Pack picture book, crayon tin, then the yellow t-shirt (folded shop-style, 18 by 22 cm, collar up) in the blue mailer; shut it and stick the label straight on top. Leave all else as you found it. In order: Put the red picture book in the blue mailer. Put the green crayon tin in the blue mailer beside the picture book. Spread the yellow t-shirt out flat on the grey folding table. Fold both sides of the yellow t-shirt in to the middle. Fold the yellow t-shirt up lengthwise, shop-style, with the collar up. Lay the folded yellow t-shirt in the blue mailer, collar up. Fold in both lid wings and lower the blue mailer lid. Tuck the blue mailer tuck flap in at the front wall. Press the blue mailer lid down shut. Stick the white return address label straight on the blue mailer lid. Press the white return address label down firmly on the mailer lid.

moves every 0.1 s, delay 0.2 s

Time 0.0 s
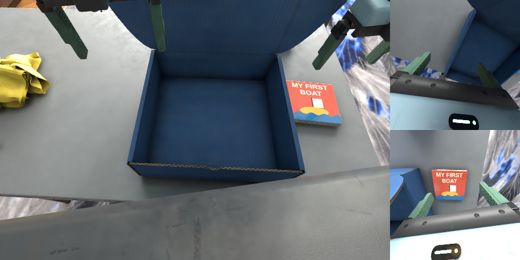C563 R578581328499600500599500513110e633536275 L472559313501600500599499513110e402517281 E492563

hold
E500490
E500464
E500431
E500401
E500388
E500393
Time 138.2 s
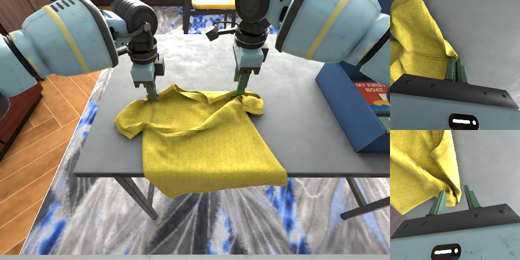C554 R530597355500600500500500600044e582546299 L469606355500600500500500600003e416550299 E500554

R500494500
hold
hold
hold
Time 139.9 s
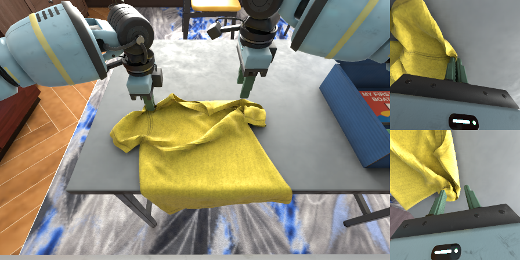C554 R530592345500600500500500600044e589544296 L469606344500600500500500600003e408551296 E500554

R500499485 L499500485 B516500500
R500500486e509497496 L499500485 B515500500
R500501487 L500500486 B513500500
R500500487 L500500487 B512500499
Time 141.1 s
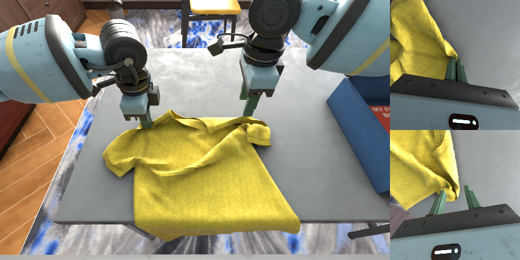C554 R530592331500600500500500600044e597544293 L469607330500600500500500600003e400552293 E500554

hold
hold
R498501502498498500500
R495502503495497499496
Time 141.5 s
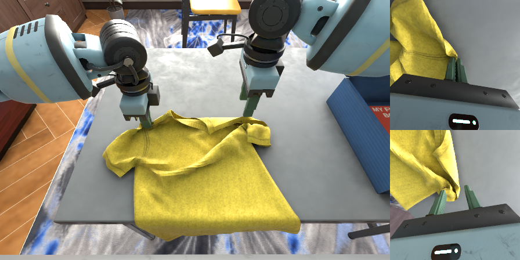C554 R530592330500600500500500600044e597544294 L469607330500600500500500600003e400552293 E500554

R493504503492495499500
R492506503491493499494
R493508502490492499500
R493510501488492498496
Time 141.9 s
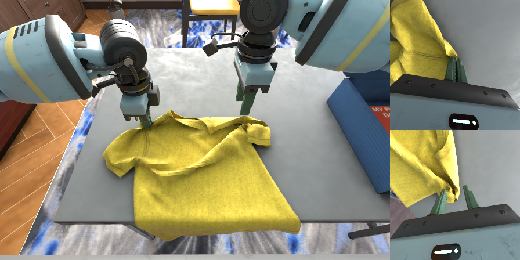C554 R528593331501600493496507600040e593545295 L469607330500600500500500600003e400552293 E500554

R495511500488492498500
R496512499489492499500e481503505
R499513498491493499500e485501504
R500513498493495499500
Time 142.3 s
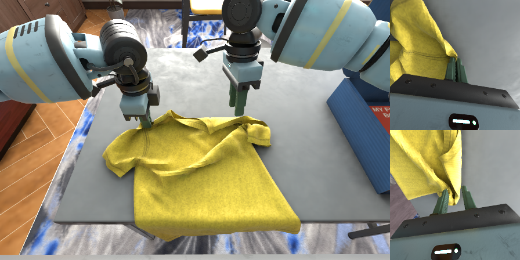C554 R525598332505597474483526595032e584547298 L469607330500600500500500600003e400552293 E500554

R501514496
R501514495
R502512495500500500500
R502509497
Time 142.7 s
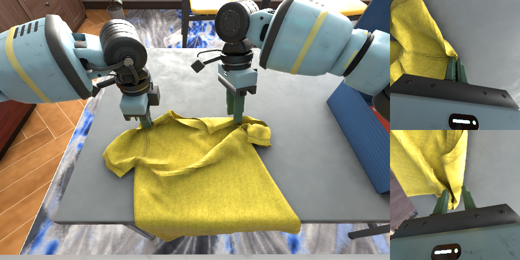C554 R525604330508594467477534591032e579549299 L469607330500600500500500600003e400552293 E500554

hold
R500501499500500500497
hold
hold
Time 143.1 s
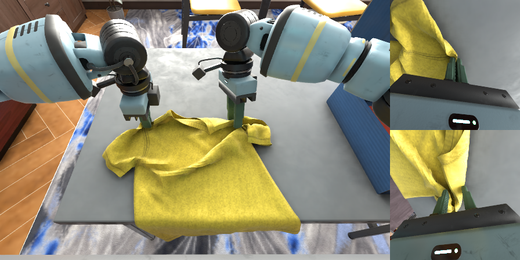C554 R526607329508594467477534591032e581551299 L469607330500600500500500600003e400552293 E500554

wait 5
R500502500500500500497
R500503499500500500490
R500502499500500500490
R500501500
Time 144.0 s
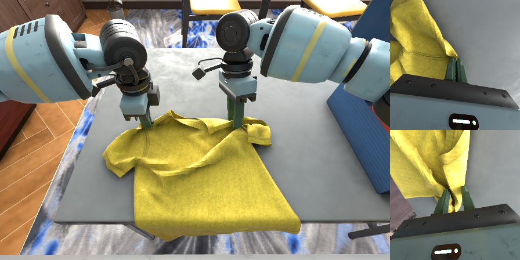C554 R526607329508594467477534591026e581552299 L469607330500600500500500600003e400552293 E500554

hold
R499500500500500500492
hold
hold
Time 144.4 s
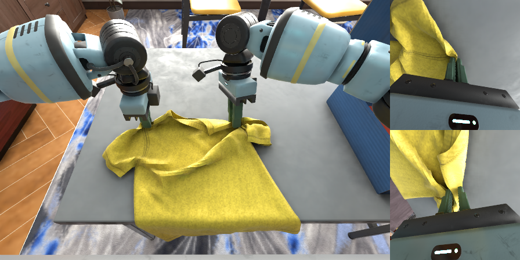C554 R526608329508594467477534591016e581552299 L469607330500600500500500600003e400552293 E500554

hold
R500500500500500500495
hold
hold
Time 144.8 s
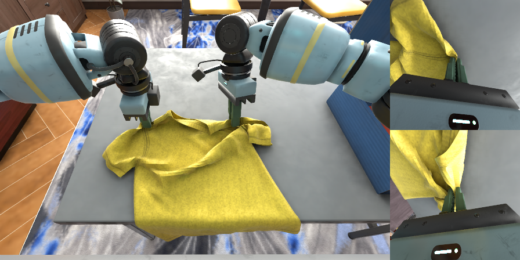C554 R525608329508594467477534591005e581552299 L469607330500600500500500600003e400552293 E500554

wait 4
R500498502502502500500
R500496505503504500500
R500495507505505501500
R500494509506507501500
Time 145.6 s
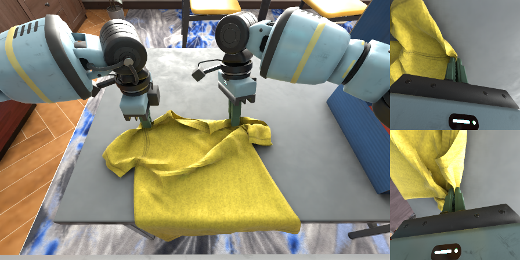C554 R525607329508594468479533592003e581552299 L469607330500600500500500600003e400552293 E500554

R501492510507509501500
R500491510508509501500
R500491510508508501500
R500492509507507501500
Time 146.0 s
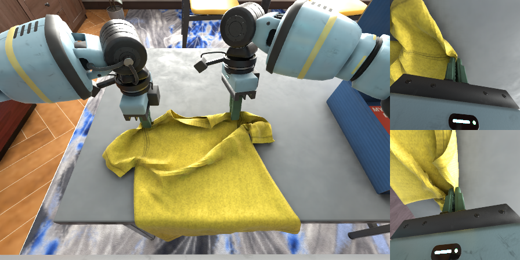C554 R525605333504597475488525596003e583550298 L469607330500600500500500600003e400552293 E500554

R501495507505506500500
R500497504503504500500
hold
R500499501501501500500
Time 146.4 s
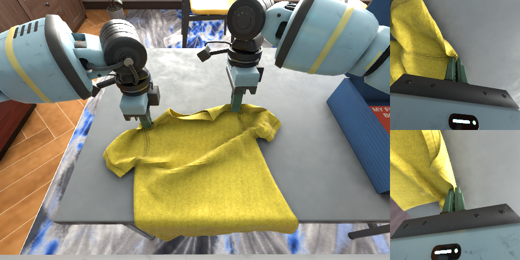C554 R526601337500599485498515599003e586548298 L469607330500600500500500600003e400552293 E500554

hold
hold
hold
hold
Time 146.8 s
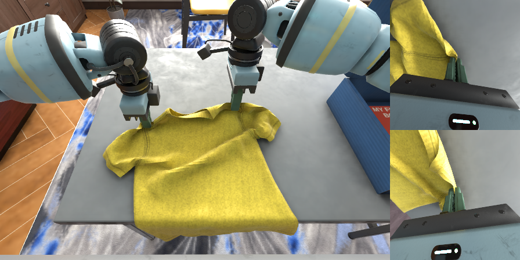C554 R525601337500599486500514599003e586548298 L469607330500600500500500600003e400552293 E500554

hold
R501494497502500500500e506493498 L500493499
R501487494505500500500 L500485498
R502479491507500500500 L500476497
R502475488508500500500 L500471495
R502471485508500500500 L500468493
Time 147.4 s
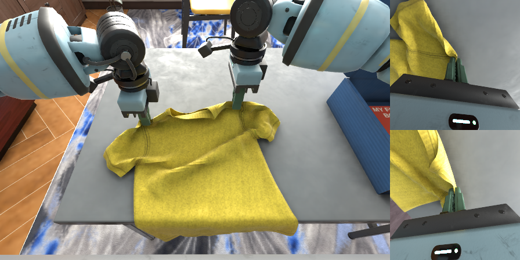C554 R526597336500600491500509600003e588545297 L469602329500600500500500600003e400550293 E500554

R502471481506500500500 L500467491501500500500
R502471480504500500500 L500467490502500500500
R502471479503500500500e510483494 L500468487503500500500
R501471478503500500500e508481494 L499469484503500501500e497491498
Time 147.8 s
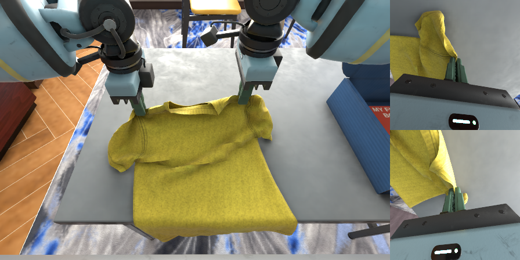C554 R527585328500600502500498600003e595540294 L469588326500600501500499600003e399544293 E500554

R501472476503500499500 L500469482503500500500e495483496
R501473475503500499500 L500471479503500500500e495478495
R501474475502500500500 L500471477503500500500
R502477476502500500500 L500474477502500500500e495473492
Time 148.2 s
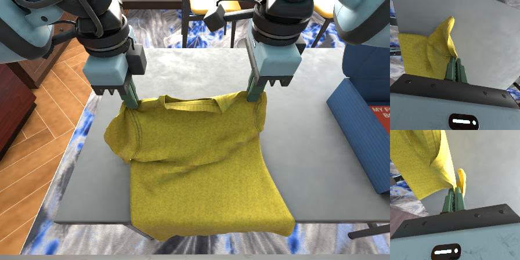C554 R527572319500600506500494600003e599532292 L469575319500600506500494600003e397538291 E500554

R501481479502500500500e505483493 L500479480501500500500e496473492
R500486484e504481493 L500484484501499500500
R500490489501500500500e502484494 L500489488501500500500
R500496495e502491496 L500496494
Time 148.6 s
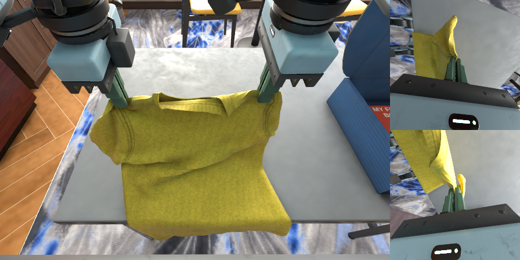C554 R527563310500600510500490600003e601525289 L469565310500600509500491600003e395527288 E500554

R500499498e501496498
L500500500
hold
hold
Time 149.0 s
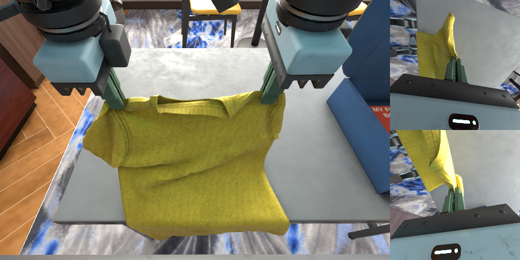C554 R527561306500599510500490599003e602521287 L469562307500599510500490599003e394525288 E500554

hold
hold
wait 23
R501504504 L500504504
R502508508499500500500 L501508508
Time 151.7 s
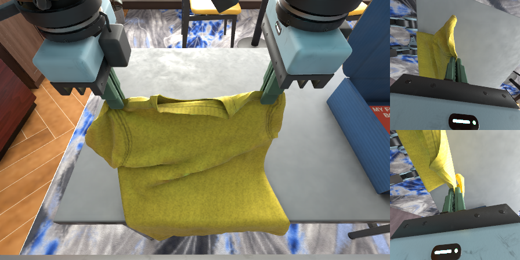C554 R527561306500599510500490599003e602521287 L469562307500599510500490599003e394525288 E500554

R502513512 L502513512499500500500
R502517515499500500500 L502516514498500500500
R503519518498500500500 L502519517497500500500
R503520519498500500500 L502520518
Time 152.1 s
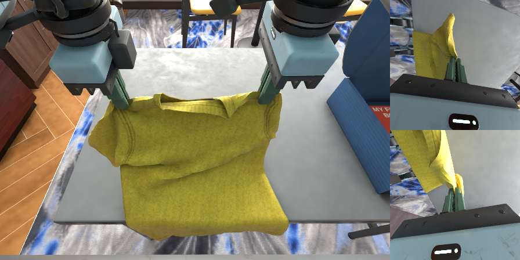C554 R528565310500600509500491600003e602523288 L469566310500600509500491600003e395527288 E500554

R503520520498500500500 L502520519498500500500
R503519520498500500500 L502519519498500500500
R503519520498500500500 L502519520498500500500
R503519520498500500500 L502519520498500500500
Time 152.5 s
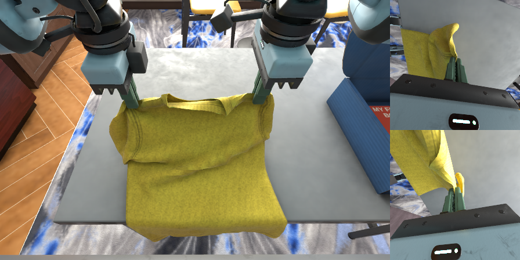C554 R529573318500600506500494600003e601529290 L470574317500600506500494600003e397532291 E500554

R503519521498501500500 L502518520498500500500
R503518521498501500500 L502518520498500500500
R503518521 L502518521498500500500
R503518522499500500500e493507504 L502518521
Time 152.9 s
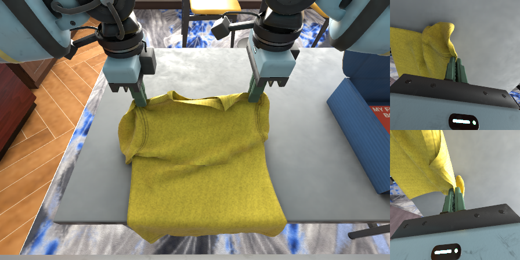C554 R530581326500600502500498600003e599534292 L471582326500600502500498600003e401537293 E500554

R502518522e492505504 L502517521
R503518522 L502517521
R503518522 L502517522
R503517523 L502517523
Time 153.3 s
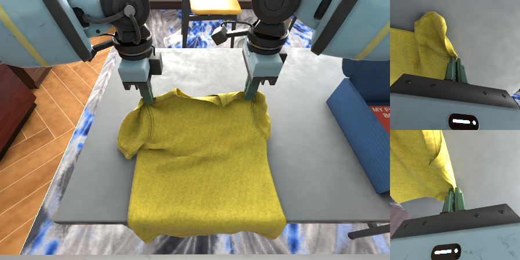C554 R532590336500600500500500600003e596538294 L472590336500600500500500600003e406541296 E500554

R502516524 L502516523
R502515524500500500500 L502514523500500500500
R502513524499500500500 L502512524498500500500
R502510525497500500500 L502511524497500500500
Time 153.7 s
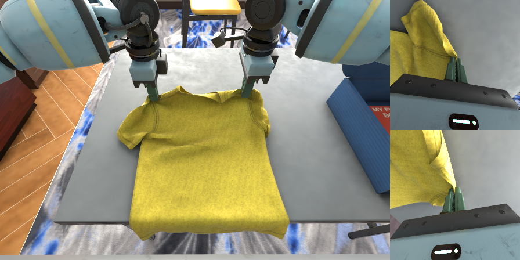C554 R533598347500600500500500600003e591542296 L473598347500600500500500600003e412545298 E500554

R501509523497500500500 L501508522497500500500
R501507520497500500500 L501506520497500500500
R501504515498500500500 L501504515498500501500
R500502511498500500500 L501503510499500501500
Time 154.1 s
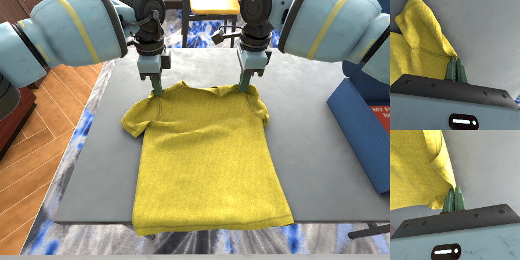C554 R534603358500600495500505600003e582545299 L474603356500600495500505600003e422547300 E500554

L500501506
hold
hold
R501500500
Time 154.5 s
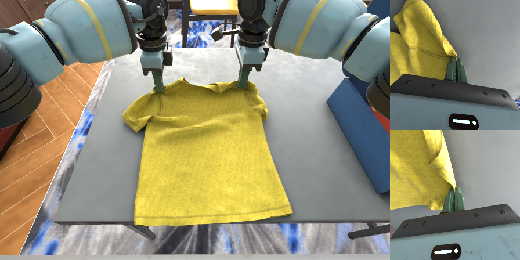C554 R534603361500600493500507600003e575546300 L474604360500600493500507600003e429548301 E500554

L500500500
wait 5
R499502502 L500501502
R499504504 L499503503
R499506506 L499505505
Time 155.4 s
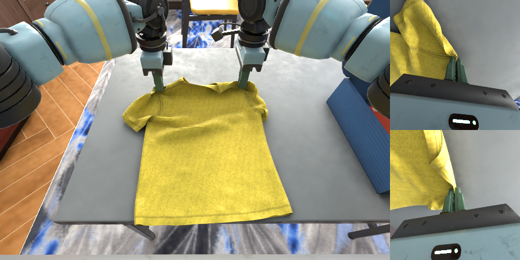C554 R534603361500600493500507600003e576546300 L474604360500600494500506600003e429548301 E500554

R500506508501500500500 L498506507
R500506508 L498506507501500500500
R500506508501500500500 L498505506
R499505506 L499504504501500500500
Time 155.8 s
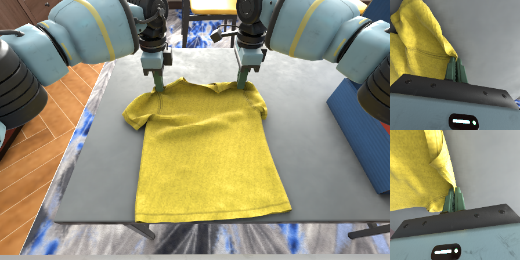C554 R534606364500600493500507600003e572548301 L474605363500600493500507600003e432549301 E500554

R499504504501500500510 L500503503501500500506
R500502503502500500506 L499501503501500500500
R501500502502500500503 L500500503502500500511
R500499502502500500500 L501499502503500500500
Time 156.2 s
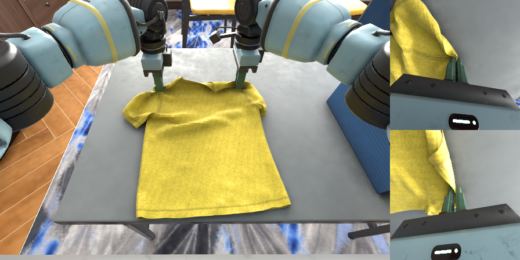C554 R534608366500600494500506600006e569549301 L473607364500600495500505600003e433550301 E500554

R500499502503500500514 L500499502502500500508
R500499502 L499499502502500500500
R500499503502500500500 L500499503502500500500
R499499504503500500500 L500499504503500500500
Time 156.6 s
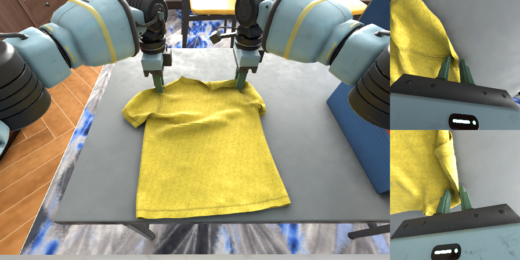C554 R534608367500600498500502600024e571549301 L473607366500600498500502600024e432549301 E500554

R499498506503500500500 L500498506503500500500
R499498508503500500500 L499497509503500500500
R498497510504500500503 L499497512504500500500
R499497511505500500500 L499497513505500500500
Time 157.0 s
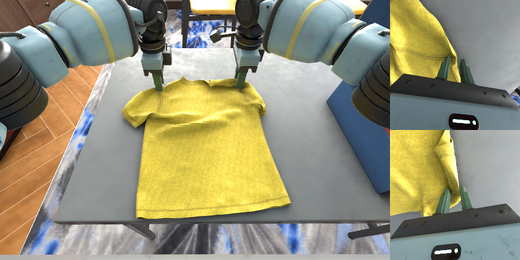C554 R534607369500600502500498600024e571548301 L473607367500600502500498600024e431549301 E500554

R499497511505500500500e496495501 L499497511505500500500
R499497509504500500500 L500498509
R499498506 L500499506502500500500
R500500503 L500500503
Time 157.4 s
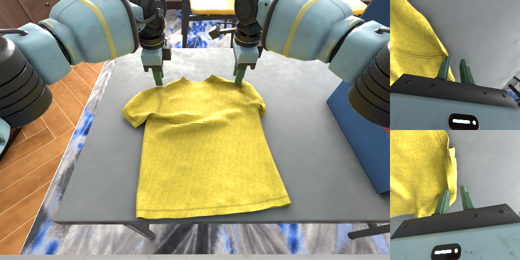C554 R533606374500600508500492600027e569547301 L473605372500600508500492600024e433548301 E500554

L499500501501500500500
hold
hold
hold
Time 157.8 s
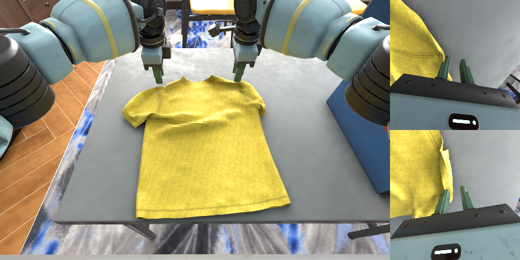C554 R533606375500599510500490599027e567547301 L473605374500599510500490599024e434548301 E500554

R500491499500500500503 L500491500500500500506
R500481497500500500510 L499481500500500500512
R500471494 L497471498
R501466492500500500504 L495468497500500500504
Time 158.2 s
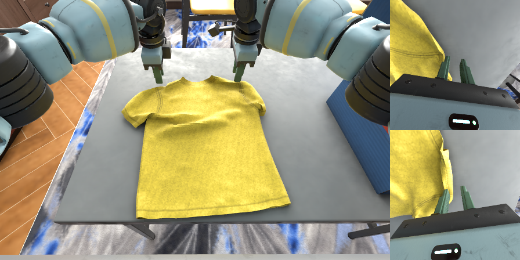C554 R533604375500600510500490600030e568546301 L473604374500599511500489599030e434547301 E500554

R501467488 L492469495499500500500
R502472484499500500500 L490473493498500500500
R505477480498500500500e519484497 L487476488498500500500
R508479477497500500500 L483479484497500500500
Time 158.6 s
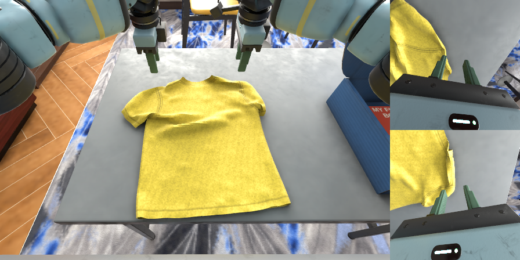C554 R533591372500599510500490599041e573540300 L470591373500599510500490599040e430541301 E500554

R511480471497500500500 L479481479497500500500
R515483466496500500503 L475484474496500500503
R519484462496500500500 L471485470496500500500
R520487459497500500500 L470487467497500500500
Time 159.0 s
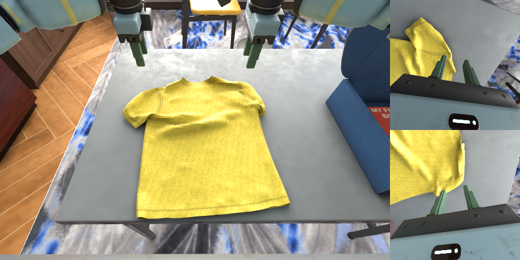C554 R536582362500600507500493600041e584535298 L463582366500600507500493600040e420537300 E500554

R521491459497500500500 L469491466497500500500
R519495463497500499500 L472495469497500500500
R515498470497500500500 L477498476
R511499478 L484499483498500500500
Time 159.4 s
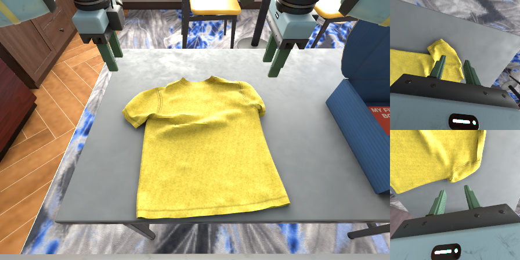C554 R544576345500600503500497600044e600533291 L450576353500600503500497600043e401535293 E500554

R506501489e509494493 L492500491e492501496
R502501497 Le497496498
hold
hold
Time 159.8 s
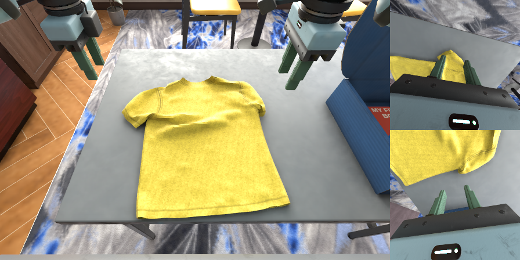C554 R549575335500600501500499600044e608532286 L443575345500600500500500600043e392535288 E500554

B499500500
B490498500
B475496500
B462494500
